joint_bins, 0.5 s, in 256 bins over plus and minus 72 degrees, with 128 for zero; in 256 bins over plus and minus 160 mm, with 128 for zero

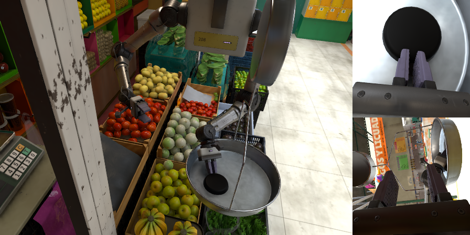R joints -10 52 -26 107 -11 26 -42, 410 -250 1232, 64 77 0, 0 0 -100, 50. L joints 9 0 -36 78 -42 -66 -106, 508 91 1063, 68 35 -65, 45 -89 0, 11. Torso joints 737. Base. Camera 1293 57 1911, -79 -15 -59, -22 97 5

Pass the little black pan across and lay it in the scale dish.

128 128 128 128 128 128 128 135 128 128 128 127 128 129 129 3 128 128 128 128
